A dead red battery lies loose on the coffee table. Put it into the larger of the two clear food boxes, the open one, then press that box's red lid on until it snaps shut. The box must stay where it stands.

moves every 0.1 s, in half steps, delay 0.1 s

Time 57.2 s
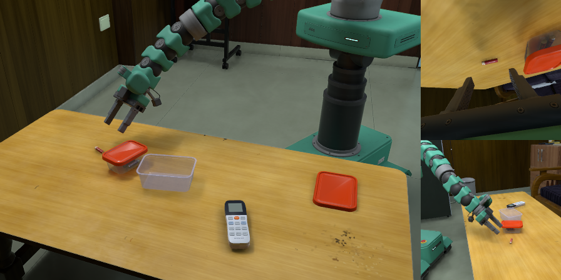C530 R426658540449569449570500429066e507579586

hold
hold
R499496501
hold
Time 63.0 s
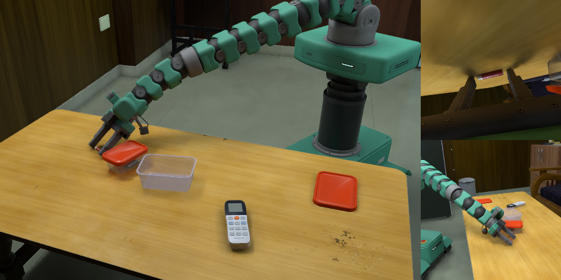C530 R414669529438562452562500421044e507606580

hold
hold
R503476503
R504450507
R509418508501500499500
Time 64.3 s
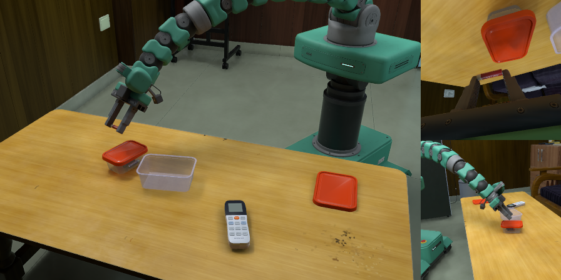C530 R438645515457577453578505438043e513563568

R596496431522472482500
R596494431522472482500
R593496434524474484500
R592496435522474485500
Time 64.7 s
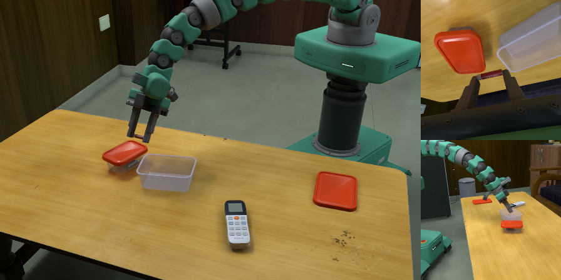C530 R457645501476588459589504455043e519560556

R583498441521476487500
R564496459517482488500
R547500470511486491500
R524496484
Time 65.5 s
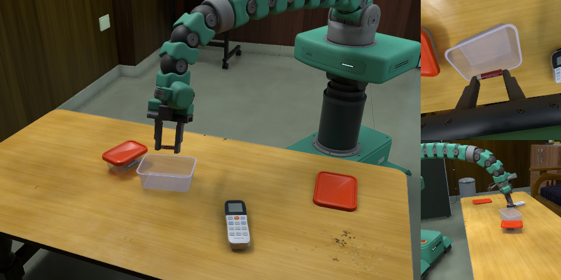C530 R474645489491595469596500471043e524562546

R500536500
R500560500501500499500
R500570500
R500574500
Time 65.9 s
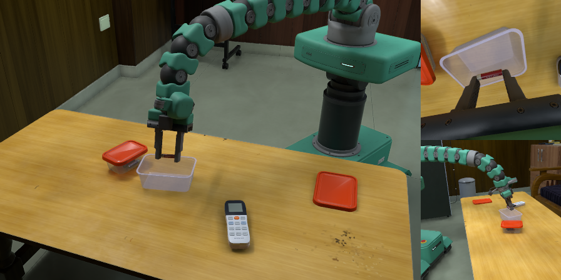C530 R474656489492595470596499471043e523573545

R499564499
R500550500
R500534500
R501518501
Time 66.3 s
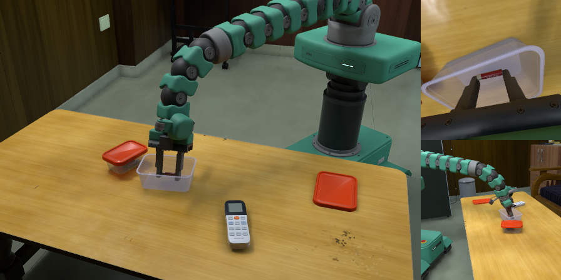C530 R474668489491595470596500471043e523584545

R501512501500500500513
hold
hold
hold
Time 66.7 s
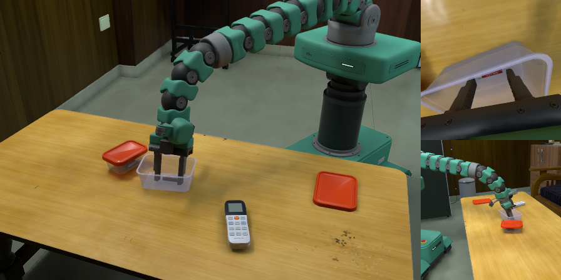C530 R474669489491595470596500471056e523586545

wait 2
R500472500500500500504
R500442500
R501410501
R504400501
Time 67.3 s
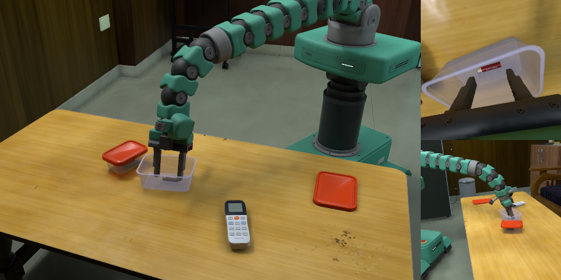C530 R474663489491595470596500471060e523576545

R524416504503500500500e521406492
R547444506e542412482
R567462505503500500505e555422477
R585476506503500500500e562430484
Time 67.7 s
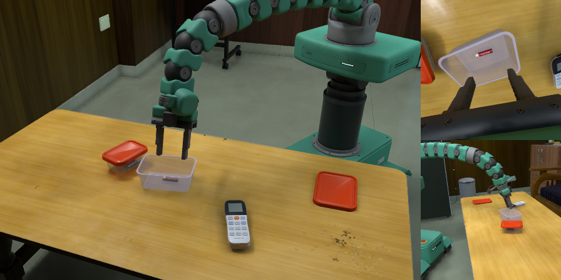C530 R480648490491595470596500471066e530557543

R608490508506500500506e563432488
R619498508507500498500e563442491
R618498509507500498505e556446493
R618498509
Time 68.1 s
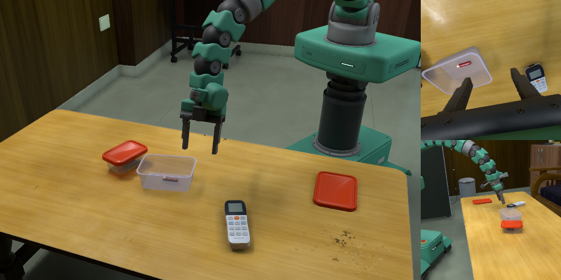C530 R502646491492596473596500471077e543544541

R616500514506500497506
R618498509506500497500
R616500508506500497505
R619498508506500497500
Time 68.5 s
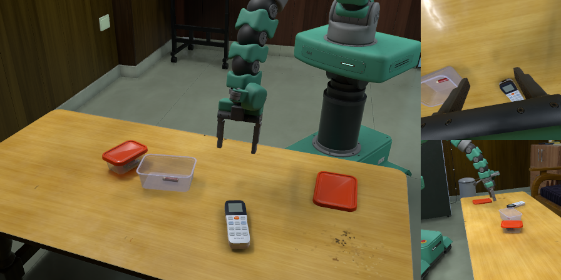C530 R526647494492597477596501471088e555535539

R619500508506500497506
R618500509
R619500511503500497511
R619498508504500496500
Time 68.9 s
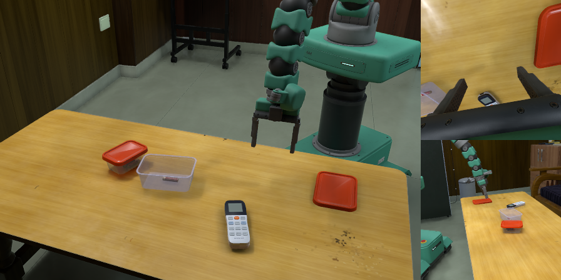C530 R550646495493597479596501471104e572530535

R619500511506500497500
R618498507504500498500
R618504509504500498506
R612522507506500497500
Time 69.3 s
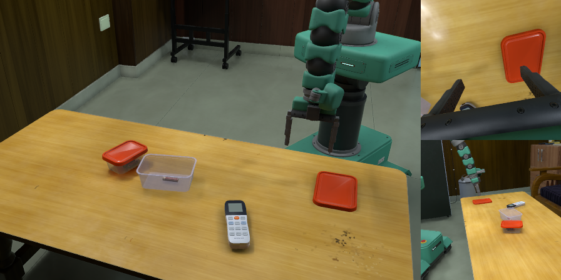C530 R575647498493598482596501470110e591527531

R599544509
R567570505503500497500
R534580502
R513568501
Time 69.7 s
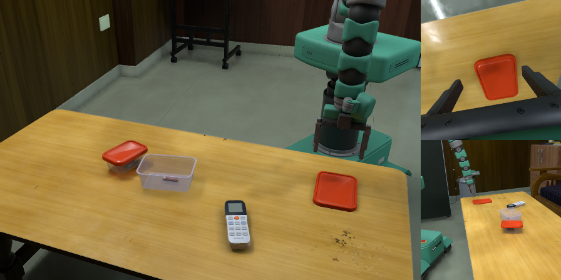C530 R592658499494599485596501470110e602537524

R504546501
R500522497
hold
R501498501
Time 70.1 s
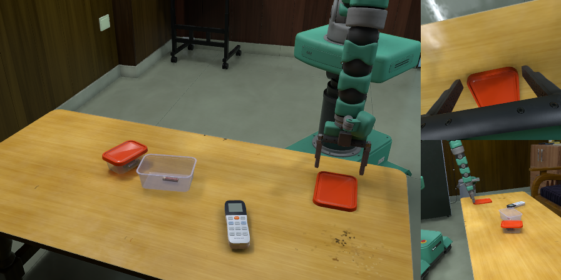C530 R593666499495599485596501470110e601543522

hold
hold
hold
R500500500
R499504501
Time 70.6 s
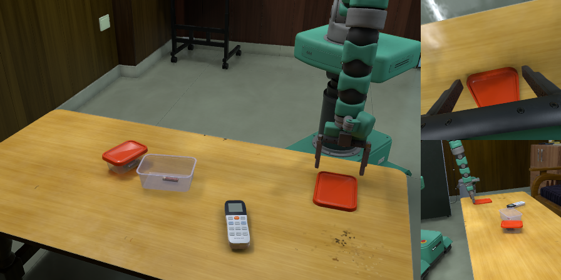C530 R593666499495599485596500471110e601543522

R499506501
R499506501501502499500
R500508503
R500510503
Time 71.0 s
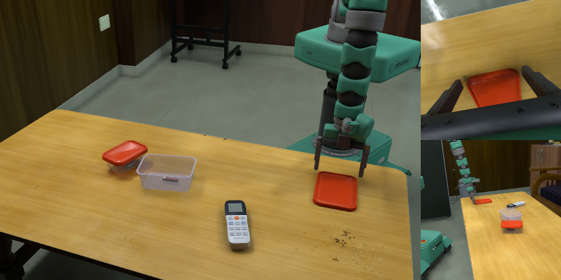C530 R592668499495599485595500470110e600545522

R501508501
R500506500
R500506500
R501506501
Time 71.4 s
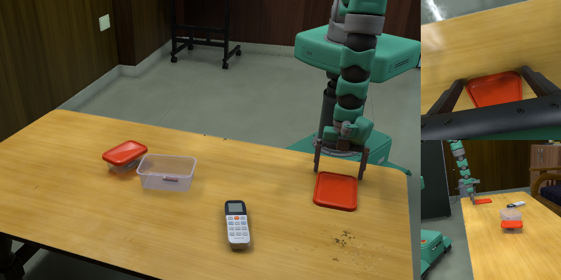C530 R592670499495599485595500470110e600547521

R501504501
R500498500
hold
hold
R501498501
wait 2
R501496499
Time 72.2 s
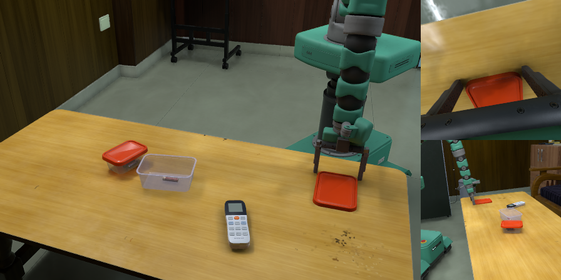C530 R592671499495599485595500470110e600547521

R498494496
R497494492
R495496487
R495496482
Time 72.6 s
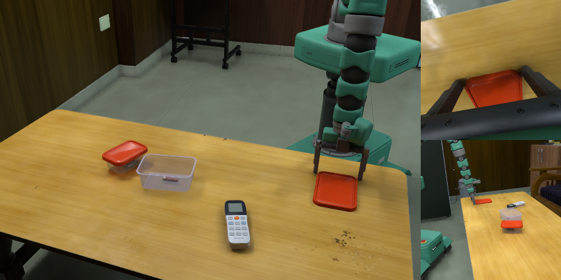C530 R592670498495599486595500470110e600547521

R495496479
R494496480
R495496485497500500494
hold
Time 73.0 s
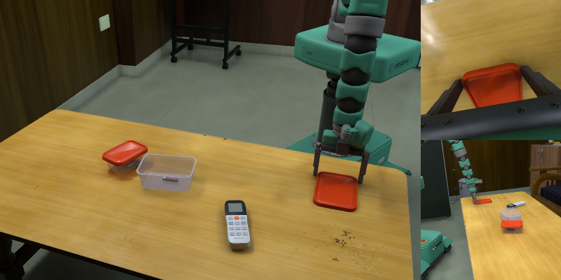C530 R591670494495599485595500470110e599547519

hold
hold
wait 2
R500472500
R500444500
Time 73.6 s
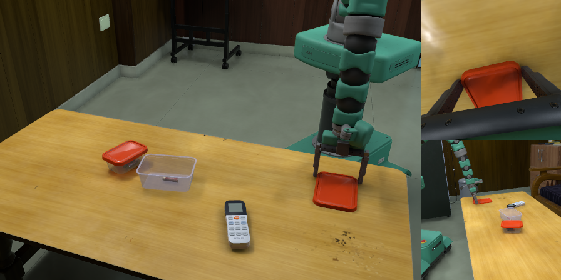C530 R591670494496599485595500470109e599546520

R499416499
R492404500503502500500
R466404498500512500500
R438424496500524500500
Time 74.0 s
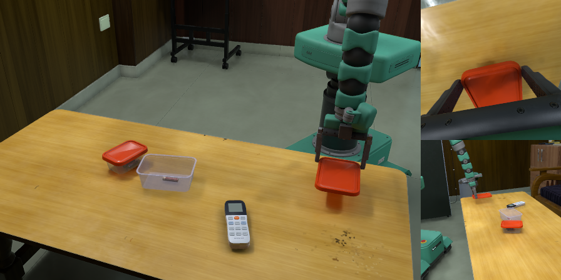C530 R589652494495599484595500468109e600530526

R415456494500534500500
R405480493499538501500
R401498497499538501500
R398498494496538502500
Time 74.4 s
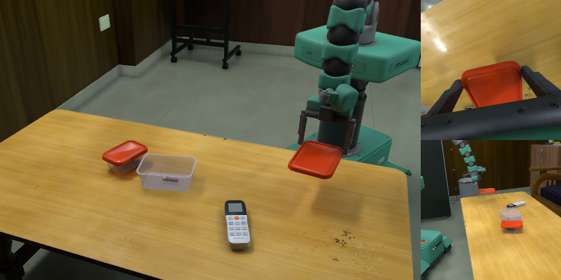C530 R572645493492599486585499447109e590528528

R398498492496538502500
R401498497497538503500
R401500497497538503500
R401498494496540502500
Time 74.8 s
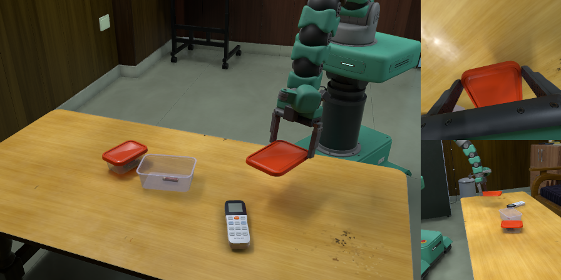C530 R551645492487598487567499426109e578532528

R401498494496540502500
R399496496496538502500
R399500496496538502500
R401500497497538500500
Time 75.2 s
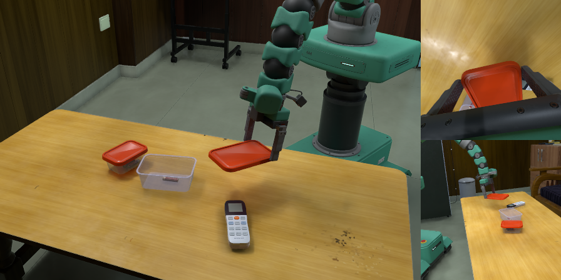C530 R529645490484598489543497410109e564537531

R399496493496538502500
R401498497497538503500
R401498497497538503500
R402498496496538502500
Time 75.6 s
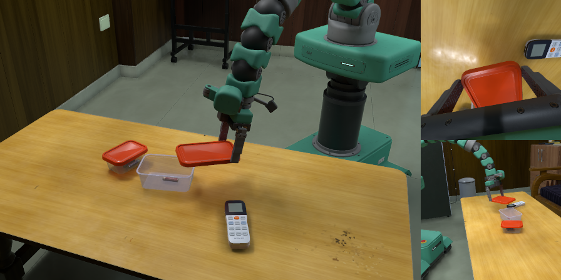C530 R508645490481598493516496401109e549546533

R407498497496536502500
R416498498497532503500
R436498498499524501500
R458500501499518501500
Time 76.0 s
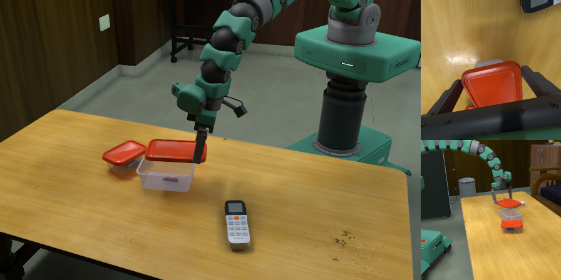C530 R490645489479598496492494401109e538557534

R479496499
hold
hold
hold
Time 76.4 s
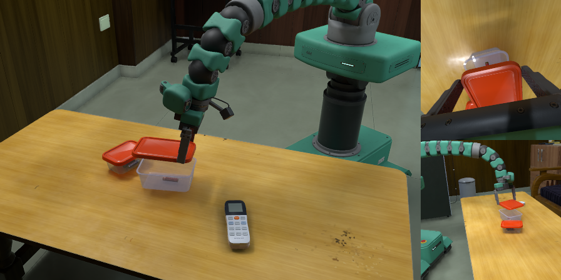C530 R486645488478598496486493401109e537559534

hold
hold
R503498500
hold
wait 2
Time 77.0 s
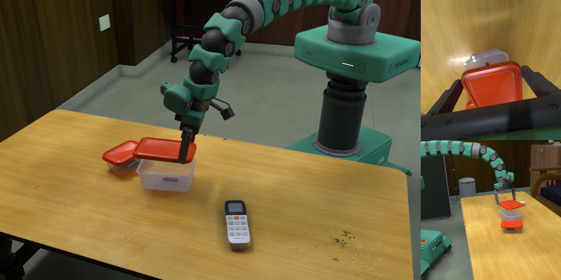C530 R486645488478598496486493401109e537559534

R503512503
R506526505
R506536508
R504532507
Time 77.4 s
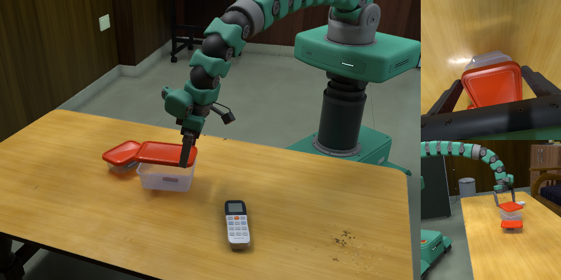C530 R487650490479598497486494401109e537561534

R503528503
R503522503
R503512503
hold
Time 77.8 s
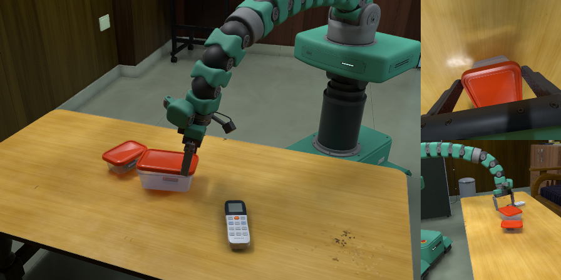C530 R488656490478598496486493401109e537564534

hold
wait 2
R499498501
R499500501
R499502501501498501500
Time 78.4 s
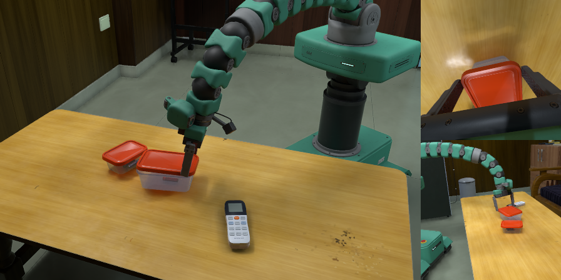C530 R487656490478598497486493401109e537565534

R500500500
R503500500
R501500501
R500496500
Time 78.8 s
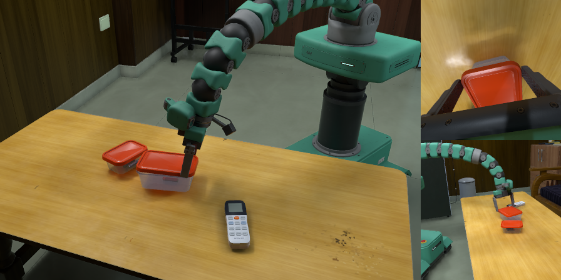C530 R488657490478597497487494401109e537565534

hold
hold
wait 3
R501494501
R501492499
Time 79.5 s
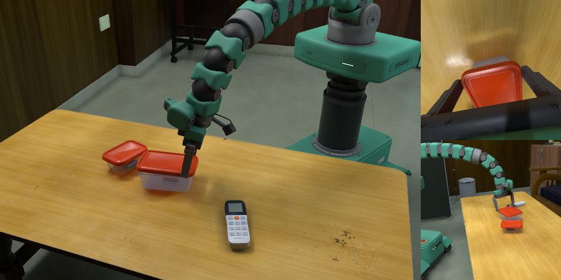C530 R487657490478597497487494401109e537565533

R500492497
R498496496
R498496496
R501496496
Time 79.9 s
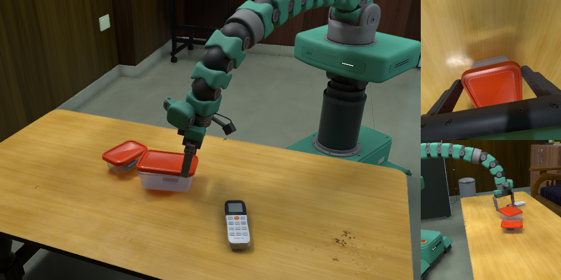C530 R487656490478598497487494401109e537566533

R500496497500502503500
R499496499503502503500
R496498502504500501500
R494500500506500500500
